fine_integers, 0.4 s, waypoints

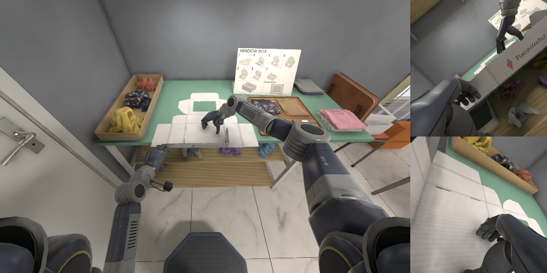R 663 -31 16, 0 0 -100, 49 87 0, 65, tips 15 6 125, 21 86 125, 4 86 125, -13 88 121, -27 90 109. L 461 183 23, 49 -8 -87, -85 14 -50, 66, tips 15 -6 125, 21 -87 125, 4 -88 125, -13 -88 122, -27 -89 109. Base. Head 0 49. Camera 109 0 586, 66 0 -75, 0 -100 0
66302,-3135,1611,7982,30362,26,6528,1513,569,12473,2081,8597,12533,440,8597,12489,-1259,8814,12132,-2724,9016,10887,46123,18280,2311,-17815,20910,-5593,6597,1512,-622,12469,2069,-8672,12530,382,-8767,12492,-1269,-8782,12183,-2739,-8857,10940,0,0,0,8,8489

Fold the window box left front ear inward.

66218,-3256,787,7976,30395,-46,4941,1505,1138,12471,2083,8449,12528,440,8598,12581,-1256,8818,12128,-2716,9027,10887,47698,19076,2562,-17737,21003,-5610,6640,1524,-577,12468,2071,-8677,12531,384,-8781,12494,-1272,-8768,12183,-2769,-8933,10928,-1,0,0,5,8492
